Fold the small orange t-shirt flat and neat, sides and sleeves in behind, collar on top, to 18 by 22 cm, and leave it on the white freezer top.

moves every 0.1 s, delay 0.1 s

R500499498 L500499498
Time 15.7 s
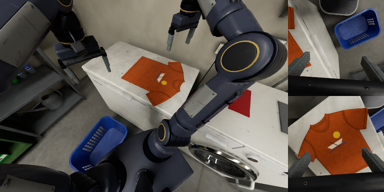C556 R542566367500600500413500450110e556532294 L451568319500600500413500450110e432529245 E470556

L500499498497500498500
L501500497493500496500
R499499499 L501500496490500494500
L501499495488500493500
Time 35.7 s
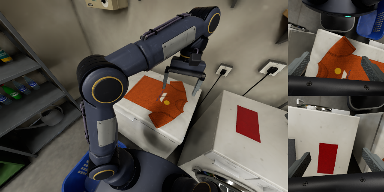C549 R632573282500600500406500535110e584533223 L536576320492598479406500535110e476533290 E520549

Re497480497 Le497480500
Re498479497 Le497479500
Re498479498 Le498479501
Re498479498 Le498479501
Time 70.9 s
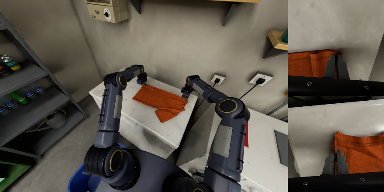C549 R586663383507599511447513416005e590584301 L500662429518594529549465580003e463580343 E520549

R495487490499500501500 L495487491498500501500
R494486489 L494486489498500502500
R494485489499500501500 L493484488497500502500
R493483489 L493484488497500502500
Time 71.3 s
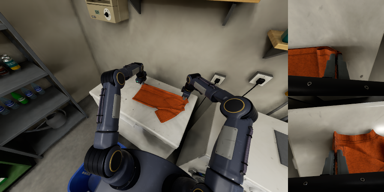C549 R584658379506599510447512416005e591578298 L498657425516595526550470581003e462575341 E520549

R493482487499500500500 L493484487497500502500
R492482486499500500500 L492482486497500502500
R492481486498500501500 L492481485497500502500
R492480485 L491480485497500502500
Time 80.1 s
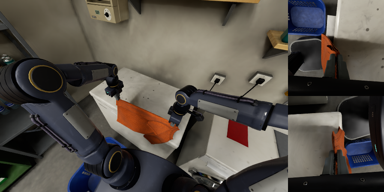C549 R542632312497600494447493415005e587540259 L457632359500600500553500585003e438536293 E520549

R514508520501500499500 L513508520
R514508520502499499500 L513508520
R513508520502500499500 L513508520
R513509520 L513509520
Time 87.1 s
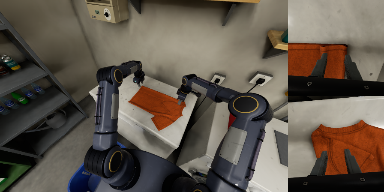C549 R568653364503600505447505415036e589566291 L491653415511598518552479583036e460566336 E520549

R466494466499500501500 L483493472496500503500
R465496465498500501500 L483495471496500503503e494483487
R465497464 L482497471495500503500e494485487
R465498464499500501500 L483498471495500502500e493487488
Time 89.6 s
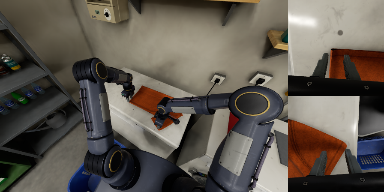C549 R528664323500600500447500415039e575554287 L470664380500600500553500585029e451553325 E520549

R503512499 L500511497
L500506498500500501500
L500501498
L501499499500500500500
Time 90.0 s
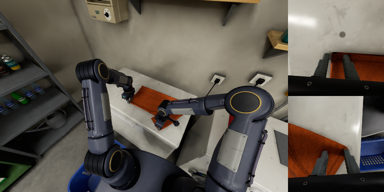C549 R529668323500600500447500415034e575556289 L470668380499600500553501585029e452555326 E520549

hold
R500500499
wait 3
R501500499
R501501499 L500501498
R501502499 L500502499
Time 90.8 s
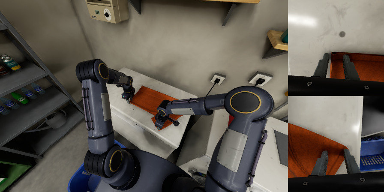C549 R529668323500600500447500415034e575556289 L470668380500600500553500585029e452555326 E520549

R500502498 L500503499
R500502498 L501502499
R500503499 L501502498
R500503499 L500502499
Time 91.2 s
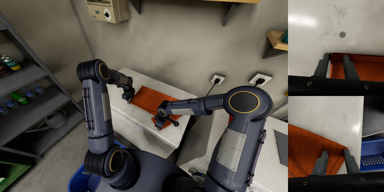C549 R529669323500600500447500415034e574556290 L470669380500600500553500585029e452555327 E520549

R500503499 L500502499
R500503499500500500494 L500503499500500500496
R500502499
R500502499500500500494 L500502498
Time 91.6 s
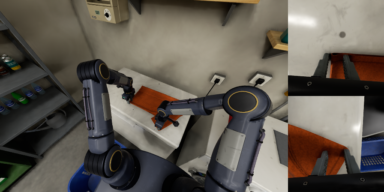C549 R529669323500600500447500415034e574556290 L470669380500600500553500585029e452556327 E520549

hold
hold
hold
R501501499500500500495 L500502498499500500495
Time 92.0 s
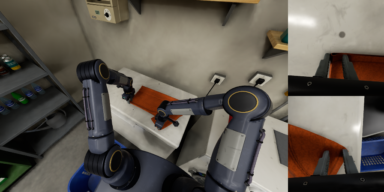C549 R529669323500600500447500415028e574556290 L470669380500600501553499585025e452555327 E520549

hold
R500502498
hold
R500502499500499500495 L499502498499500501496
hold
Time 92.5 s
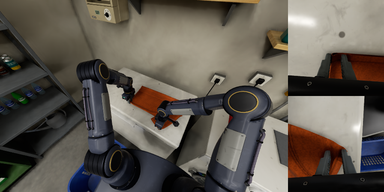C549 R529669323500600500447500415018e574556290 L470669380500600501553499585017e452556327 E520549

R501502499500500500500
hold
R500501498500500500496 L500502497499500500496
hold
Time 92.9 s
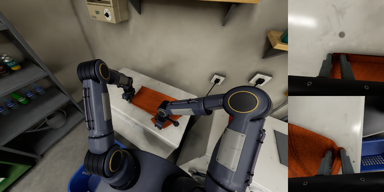C549 R529669323500600500447500415014e574556290 L470669380500600500553500585013e452556327 E520549

R500502499
hold
R501502499500500500495 L500502498500500500496
hold
L499503498
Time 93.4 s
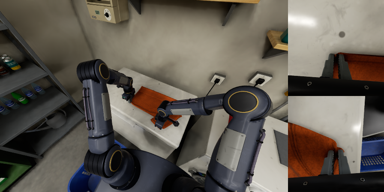C549 R529669323500600500447500415009e575556290 L470669380500600501553499585008e452555327 E520549

hold
R500502498500500500495 L499502498499500500495
hold
hold
hold
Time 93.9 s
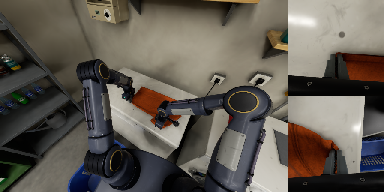C549 R529669323500600500447500415003e574556290 L470669380500600500553500585002e451556327 E520549

hold
R500502499500500500490
hold
hold
hold
hold
hold
L500503498
hold
hold
L499502498
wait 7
L500503498
hold
hold
L500502498
hold
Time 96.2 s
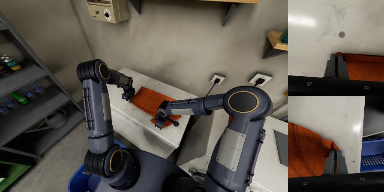C549 R529669323500600500447500415003e574556290 L470669380500600500553500585002e451556327 E520549

hold
hold
hold
hold
hold
hold
hold
hold
hold
L500503498
hold
L499502498
hold
hold
hold
hold
hold
L500503498
hold
L500502498
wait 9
R501499499 L500501498
R502496500499501500500 L500500498
R502492501 L500498499
R502490502500500500500 L501497500500500501500
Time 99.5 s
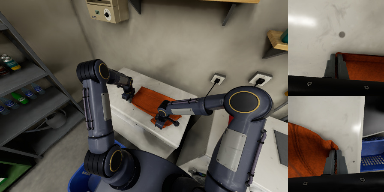C549 R529668323500600499447499415003e575556289 L470669380500600500553500585002e451555327 E520549

R502489503 L501496500
R503488503 L501495500
R503487504 L501494501
R503488504 L502494501
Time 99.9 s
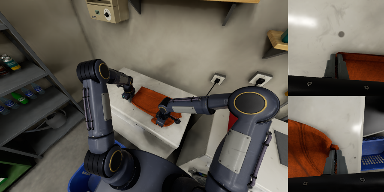C549 R530663325500600499447500415003e577554287 L470668381499600500553501585002e452555326 E520549

R504487505 L502494501
R504487506 L502493502
R505487506 L502493502
R505487507 L502494502
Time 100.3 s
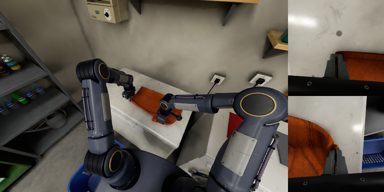C549 R531658328500600499447499415003e578553285 L471665382499600500553500585002e452554326 E520549

R506487508 L503494502499500500500
R506486508499500501500 L503494502498500501500
R507487509498500502500 L503494503497500502500
R508488510497500501500 L503495503497500502500
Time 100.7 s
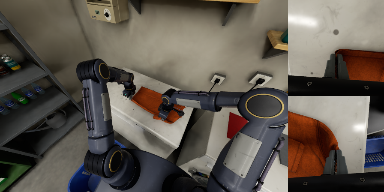C549 R534652331499600498447498415003e581553283 L472663383498600498553503585002e453555327 E520549

R508489511497500501500 L503495503497500502500
R508490512498500501500 L503495504498500502500
R509490512498500502500 L503495504498500502500
R509491513498500502500 L503496504497500502500
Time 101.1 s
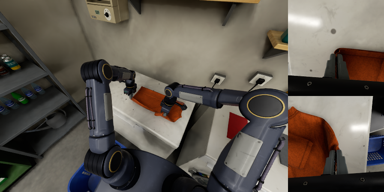C549 R537648337497600494447494415003e582554285 L473661385496600494553508585002e455557328 E520549

R509492514498500502500 L504496505497500502500
R509494514497500501500 L504496505497500502500
R510496514497500501500 L504497504497500502500
R510497514498500501500 L503498505497500501500
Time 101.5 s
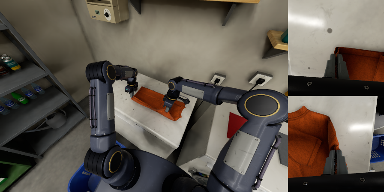C549 R541645343495599490447489416003e583558287 L475660387493599489552513584002e458560331 E520549

R510498514498500502500 L504499505497500502500
R510499514498500502500 L504499504497500502500
R510501514498500502500 L504499504497500502500
R510503514498500501500 L503500505497500502500
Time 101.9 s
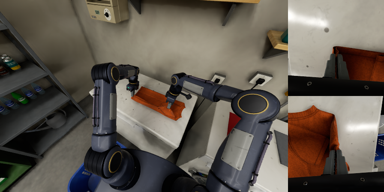C549 R545644350492599487448485416003e584562291 L476659390490598484552519584002e461563334 E520549

R509505513497500501500 L504501504497500502500
R509506513498500501500 L504501504498500502500
R509506512498500502500 L503501504498500502500
R508507512498500502500 L503502504497500502500
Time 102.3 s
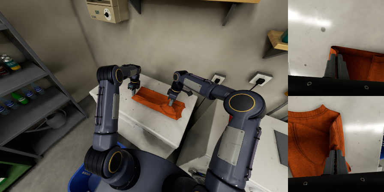C549 R549647356490598483448480417003e583568296 L478660392487597481551523583002e464568337 E520549

R507509511498500501500 L503503503497500501500
R507509510498500501500 L503503503497500501500
R507509510498500501500 L502502503497500502500
R507510509498500502500 L503503502498500502500
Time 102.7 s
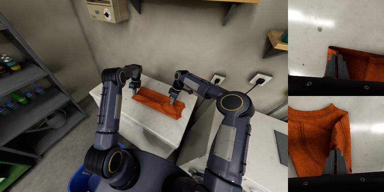C549 R552650361488597480449476418003e582575300 L479661394485596476551528582002e466574340 E520549

R505511508498500502500 L502503502498500502500
R505511507498501501500 L502503502498500502500
R505511506498500501500 L502504502498500501500
R504511505498500501500 L502503501498500501500
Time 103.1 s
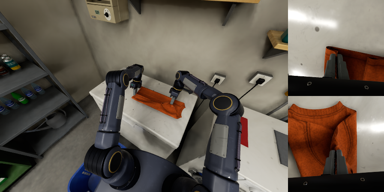C549 R555655365486596477449473419003e581582304 L480663395483595473550532581002e468578342 E520549

R504511505 L501503501498500501500
R504510504 L501503501499500501500
R503509503500500500500 L501503500
R503509502 L501502500
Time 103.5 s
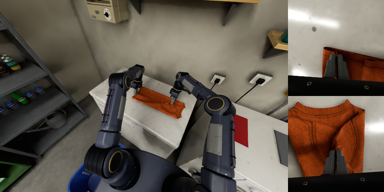C549 R556660367485596475449471419003e579587306 L480665396481594471549535580002e470582343 E520549

R502509502 L501502500
R502509502 L501503500
R502507502 L501503500
R502506501
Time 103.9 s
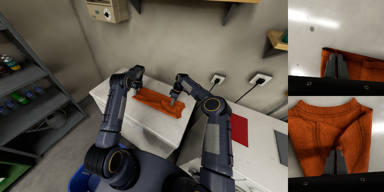C549 R557664369485596475449471419003e579590308 L481666397481594471549535580002e470583344 E520549

L500500499
R500501499
hold
hold
hold
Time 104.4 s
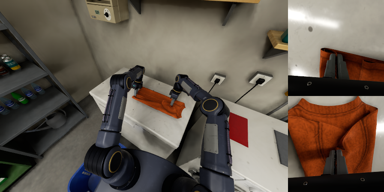C549 R557666369485596475449471419003e578591308 L481667397481594471549535580002e470583344 E520549

hold
R501498500 L500498499
R503497502502500500500 L501497500
R503498503503500499500
R503499503504500498500 L501499500
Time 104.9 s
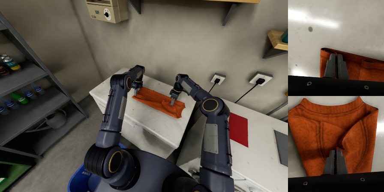C549 R558665370485596477449473418003e579591308 L481666397481594471549535580002e470584344 E520549

R503500503503500498500
R503499503502500499500 L500500499
hold
hold
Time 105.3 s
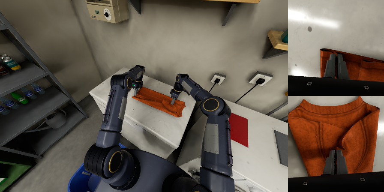C549 R559665372487597480449476417003e579590308 L481667398481594471549535580002e471584344 E520549

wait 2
R501500500502500498510 L501498500501500499506
R502500502503500497513 L502498501502500498513
R502499503504500498500 L502499502502500498500
R503499503504500498516 L502499502502500498521
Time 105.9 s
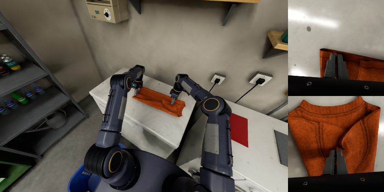C549 R560665373490598483448480417014e579589307 L481666398483595472550532580002e470583344 E520549

R503499502504500497500 L503499503503500498500
R502499502504500497506 L503499503504500498517
R502499502504500498500e503500499 L503499502504500498500
R503499503504500498500 L503499502504500498500
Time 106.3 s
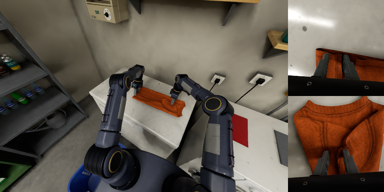C549 R561665375493599489448487416030e579587306 L482666400486596476551527582029e469582343 E520549

R504499503504500498500 L503499503504500497500
R503499504504500497500 L503499504504500497500
R503499504504500497500 L502499504504500498500
R503498505505500498500 L503498504504500498500
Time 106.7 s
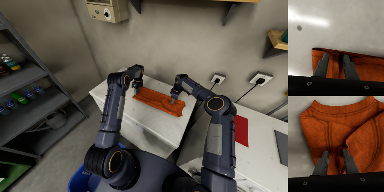C549 R562665377497600494447494415030e580585306 L484666402490598482552521583029e468579342 E520549

R504496504505500498500 L504495504505500497500
R504494503504500498500 L503492503505500497500
R502489502502500498500 L502488501505500497500
R501485501 L501484501506500497500
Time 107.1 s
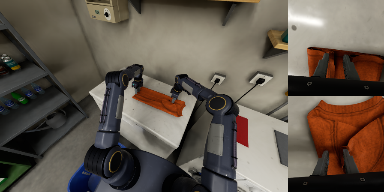C549 R563663379500600500447500415030e580582305 L485664404493599489552513584029e466575341 E520549

R501479500 L500478499508500496500
R501477499 L500476498508500495500
R500483499 L500482498506500496500
R500494499
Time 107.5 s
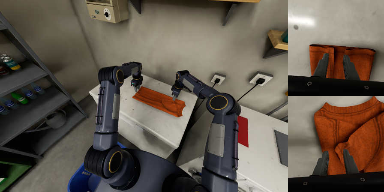C549 R564655379501600500447501415030e579579304 L485655404500600499553501585029e461566335 E520549

hold
hold
R502499498500496500500 L505498495500498500500
R503498498500493500500 L510497492500495499500
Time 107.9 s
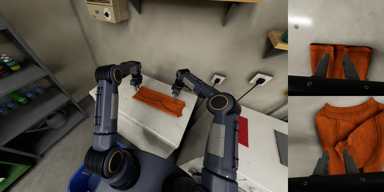C549 R564655379501600500448501415030e579579304 L485655404500600500553500585029e462565335 E520549

R504498498501491500500 L514496489500493499500
R505498498501490500503 L515496488501492499503
R505498498500489500500 L516495487501491498500
R505498498500488500504 L517495486500490498500
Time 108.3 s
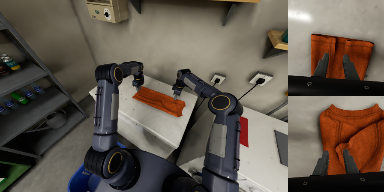C549 R565654379501600501460501408030e581579303 L491654400502600501543498590029e463562332 E520549

R506498498500486500500 L518496485500490498500
R507498498500486500500 L519496484501489498500
R507499498500485500500 L520495483501488498500
R506499498500484500500 L522495483500488498500
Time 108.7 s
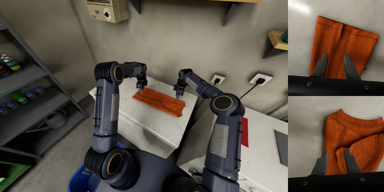C549 R568654379501600501479501402034e582579302 L499652394505600502528497596032e466557329 E520549

R507499498500484500500 L523496482500488497500
R507499498500483500504 L523496481500487497503
R507499497500483500500 L524496481501486498500
R508499497500482500505 L525496481501486498504
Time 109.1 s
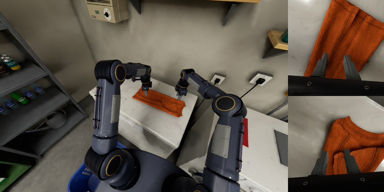C549 R571653378500600500504500400034e585580302 L508651387508600504509496599032e470553324 E520549

R508500498500482500500 L525497480501486497500e516492489
R507500498500482500504 L525498480500486497500
R507501498500482500500 L526499479500485497500
R508501498500483500500 L525500480501485498500
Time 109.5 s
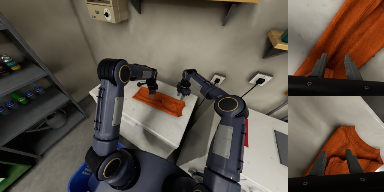C549 R574654378500600500530500405040e587581301 L519650379511599507488495599036e476550319 E520549

R508502498500483500500 L526500479501485497500
R507502498500483500500 L526501479500486497504
R506502498500483500500 L526501480500486497500
R507502498500484500503 L525502480501485498505
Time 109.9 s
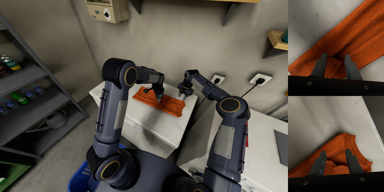C549 R577655378500600500554500416040e589582301 L530651370513599510467495594036e483547314 E520549

R507502498501485500500e508507499 L525502480501485498500
R506502498501486500504 L524503481501486497500
R505502498500487500500 L523504481500487497500
R504502498500487500500 L522504481500487497500
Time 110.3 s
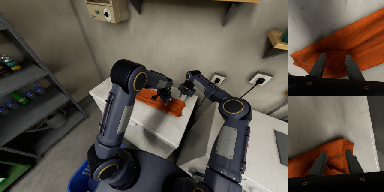C549 R580656377500600500571500429044e591584300 L541652362514598514447495585041e491547308 E520549

R504502498500488500500 L522504482501487498500
R504502498500490500500 L521504484501488498503
R504502499500491500500 L521504484501488498500
R503501499500492500500 L518504485501489498500
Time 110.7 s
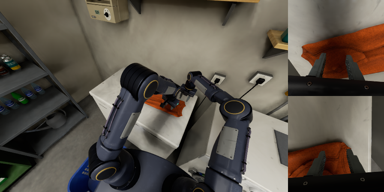C549 R582657377500600500582500442044e593585300 L550654355514598517432497573041e499547301 E520549

R501500499500495500500 L517504485500490497500
L515504487500491498500
L515504488500491498500
L514503488500491498500
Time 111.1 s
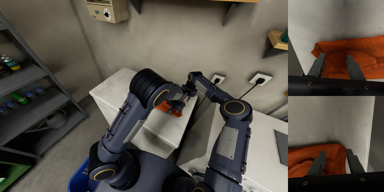C549 R583658377500600500585500447044e593585300 L558656349514597520422499562044e506549296 E520549

L512502489501492498500
L510502490501494499500
L506502494
L501501498500499500500
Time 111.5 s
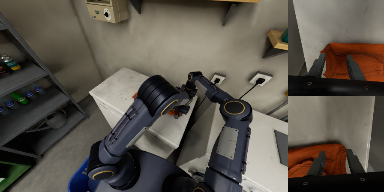C549 R583658377500600500585500447044e593585300 L563657345514597522415500553044e510550292 E520549

hold
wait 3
L499499500
hold
L498499500
